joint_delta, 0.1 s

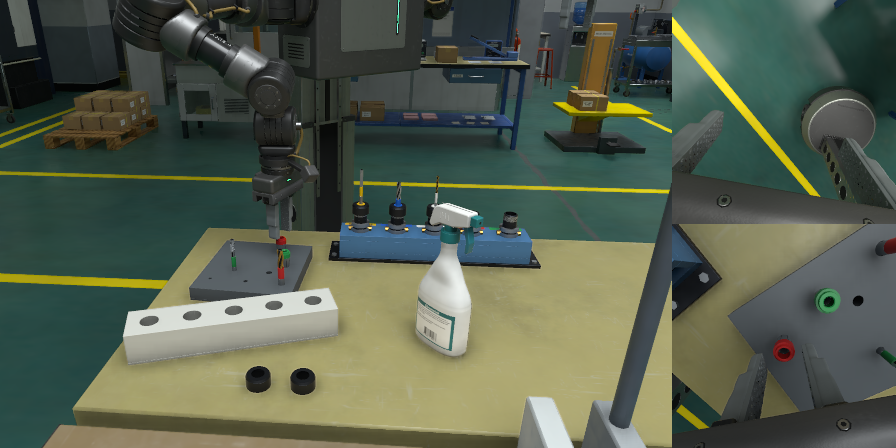R joints 88 67 -123 121 -60 -17 -67, 351 -430 78, 0 0 -100, 43 -90 0, 34. L joints -6 133 7 113 -69 38 125, 375 510 441, 0 0 -100, 0 -100 0, 110. Torso joints 750. Base. Camera 1182 -933 503, -73 56 -39, 61 79 0

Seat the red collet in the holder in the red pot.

R475492498482524489486500 B500500500
